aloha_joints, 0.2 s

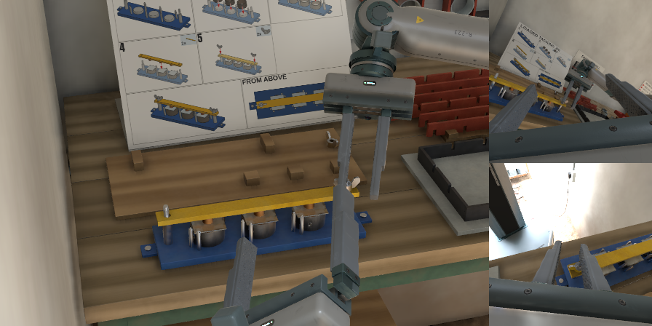R joints 59 24 -61 76 -70 93 -84, 559 -31 79, -52 58 -63, 75 66 -1, 34. L joints -19 3 25 139 -88 60 -17, 436 193 190, 73 -67 14, -58 -50 64, 128. Torso joints 702. Base. Camera -112 658 740, 68 -49 -54, -60 -80 -1
[-0.329, 0.044, 0.444, 2.424, -1.528, 1.055, -0.299, 1.00, 1.027, 0.418, -1.061, 1.321, -1.223, 1.627, -1.465, 0.26, 0.702, 0.000, 0.000, 0.000]

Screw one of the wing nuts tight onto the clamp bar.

[-0.327, 0.045, 0.442, 2.422, -1.529, 1.055, -0.298, 1.00, 1.067, 0.378, -1.066, 1.182, -1.222, 1.692, -1.570, 0.28, 0.702, 0.000, 0.000, 0.000]
